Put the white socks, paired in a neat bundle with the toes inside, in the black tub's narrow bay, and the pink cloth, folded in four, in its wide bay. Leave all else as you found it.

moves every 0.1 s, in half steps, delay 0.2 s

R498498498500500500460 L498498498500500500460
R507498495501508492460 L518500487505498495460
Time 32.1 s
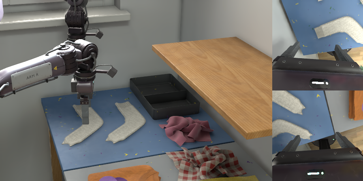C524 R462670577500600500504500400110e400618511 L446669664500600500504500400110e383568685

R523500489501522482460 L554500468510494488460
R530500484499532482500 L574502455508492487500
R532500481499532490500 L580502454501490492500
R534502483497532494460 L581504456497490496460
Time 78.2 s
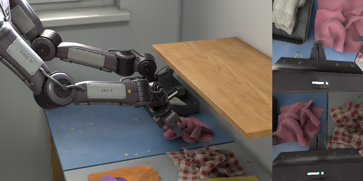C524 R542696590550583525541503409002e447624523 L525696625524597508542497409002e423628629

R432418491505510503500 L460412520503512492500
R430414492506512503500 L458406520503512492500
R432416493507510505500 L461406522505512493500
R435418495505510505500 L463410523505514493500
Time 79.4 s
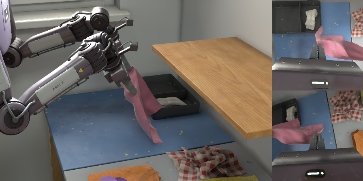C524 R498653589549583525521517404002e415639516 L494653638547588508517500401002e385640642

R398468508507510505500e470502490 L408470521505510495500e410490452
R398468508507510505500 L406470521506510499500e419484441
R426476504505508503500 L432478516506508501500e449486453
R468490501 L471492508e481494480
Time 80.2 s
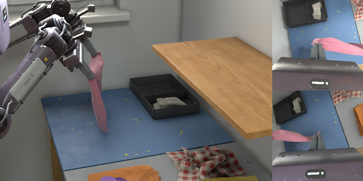C524 R466643592549584525509524403002e406640510 L465643646551586509505507400002e357638630

L494498497
R496500499 L495500495
hold
hold
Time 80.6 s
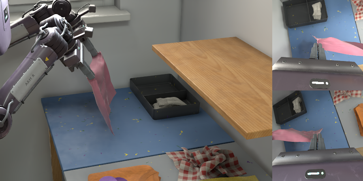C524 R466643592549584525509524403002e406640510 L465643646551586508505507400002e357637631

hold
hold
hold
hold
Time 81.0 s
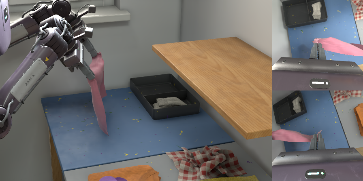C524 R467643592548584525509524403002e406640510 L465644646551586508505507400002e357637631

hold
hold
hold
hold
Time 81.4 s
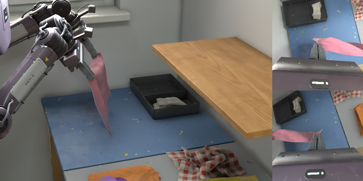C524 R466643592548584525509524403002e406640510 L465644646551586508505507400002e357637631

hold
hold
hold
hold
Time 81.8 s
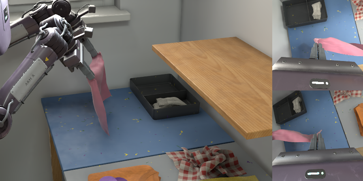C524 R466643592548584525509524403002e406640510 L465644646551586508505507400002e357637631

hold
hold
hold
hold
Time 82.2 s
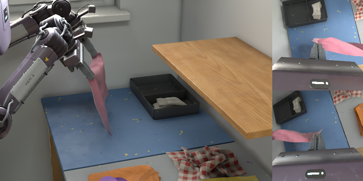C524 R466643592548584525509524403002e406640510 L465644646551586508505507400002e357637631

hold
hold
hold
hold
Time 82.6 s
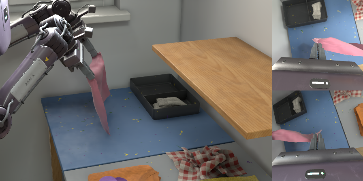C524 R466643592548584525509524403002e406640510 L465644646551586508505507400002e357637631

hold
hold
hold
hold
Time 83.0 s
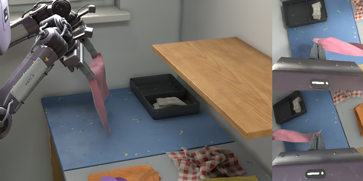C524 R466643592548584525509524403002e406640510 L465644646551586508505507400002e357637631

hold
hold
hold
hold
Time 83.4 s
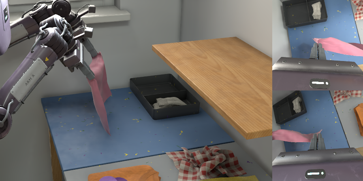C524 R466643592548584525509524403002e406640510 L465644646551586508505507400002e357637631

hold
hold
hold
hold
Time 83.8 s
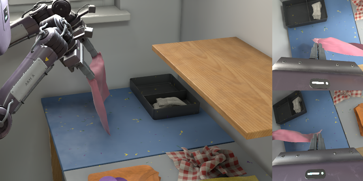C524 R466643592548584525509524403002e406640510 L465644646551586508505507400002e357637631

L496502499
R494498499 L488518498497500506500
R488498500500498500500 L479538497495498511500
R488502500498496500500 L477546495496498513500
R496508503496496503500 L481546495498498512500
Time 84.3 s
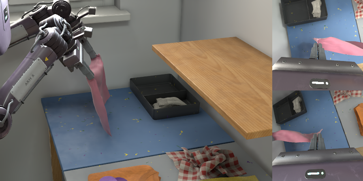C524 R465643592548584525510524403002e405640510 L463648646547588507506505400002e355637629

R523528503493498505500 L506546497497496510500
R551550503487498508500 L535548501495496509500
R565566501485498510500 L557546504495498507500
R566576499488498514500 L565542503497498506500
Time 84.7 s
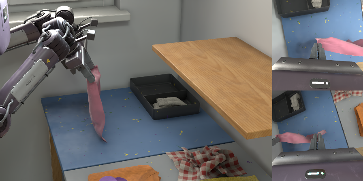C524 R468648593545586522511519403002e405640512 L463657645540591506508504400002e355637630

R562580497486498518500 L563542501499496508500
R550574499486498518500 L555542502497496508500
R526544500491498511500 L531524504497498506500
L508506499
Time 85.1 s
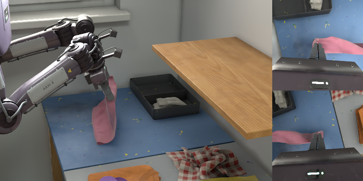C524 R483665593534593513511510401002e409640521 L477668646534594505510502401002e370640632

hold
R495496497
hold
hold
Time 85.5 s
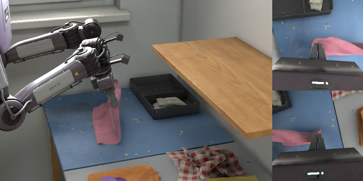C524 R485669593531595511511508401002e412640524 L480670646532595504511501401002e375641632

R502500500 L502500500
R504500499 L502500502
R504500499 L502500500
L500498498
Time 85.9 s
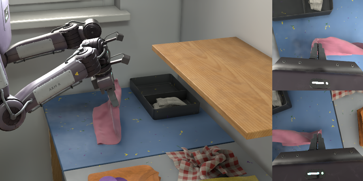C524 R486669593531595511511508401002e412640524 L480670646532595504511501401002e376641632

hold
hold
hold
R517512508503498492500 L513512508501498494500
R537528517504496485500 L531526516503496490500
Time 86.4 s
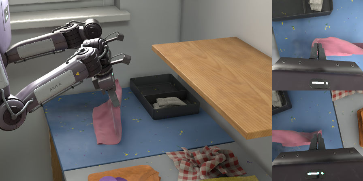C524 R487669593531595511511508401002e412640524 L481670646532595504511501401002e376641632

R547534518499496494500 L537530519501496496500
R547534518495496507500 L537530521499496504500
R544534522492494513500 L535530521497496506500
R533532520492494515500 L527528516497496508500
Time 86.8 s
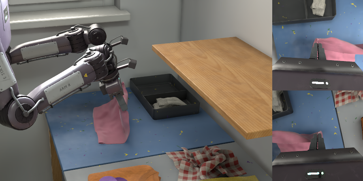C524 R495675596535593512514507401002e421638520 L487676650535594506513501401002e379641633

R491522505492498513500 L487520506498496512500
R444514492491500511500 L442514492498498514500
R423514485493500511500 L423514485498500516500
R423520485496500513500 L423520485497500519500
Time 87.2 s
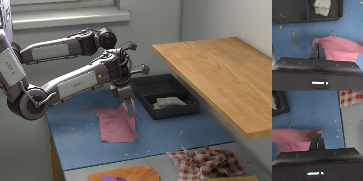C524 R498682599523597506516503401002e426635530 L489682653526596504516500401002e386641633

R436536487494500515500 L434536487497500519500
R450544489494500513500 L448544489496500517500
R471530494495500509500 L471530494497500510500
hold
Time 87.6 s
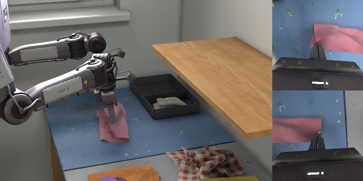C524 R482688597514599502516500401002e416638530 L473688650513599502516500401002e378641632

hold
hold
hold
hold
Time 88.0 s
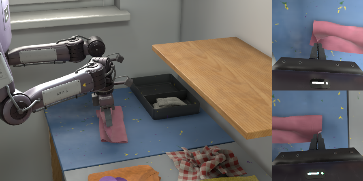C524 R480691596511599501516499401002e415639530 L471691649510599502516500401002e376641632

R496498499 L498498498
R495498497
hold
hold
hold
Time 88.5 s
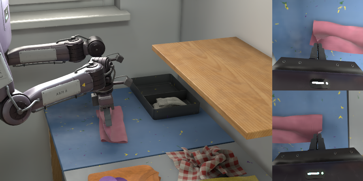C524 R479690596511599501516499401002e414639530 L471691649510599502516500401002e376641632

hold
R513484504504502483500 L515484504504500485500
R527468508506502469500 L529470508506500473500
R531466508499502466500 L534466509507502475500
R534470509494502469500 L536468509505502481500
